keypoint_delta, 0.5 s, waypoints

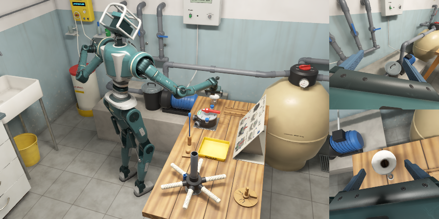R 353 1182 1982, 18 83 54, 95 0 -31, 110. L -548 915 2408, 81 20 55, 49 28 -82, 110. Base. Camera 2058, -2 55 83, 100 4 0

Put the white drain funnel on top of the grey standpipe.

R509548532502500500501500498 L500500500
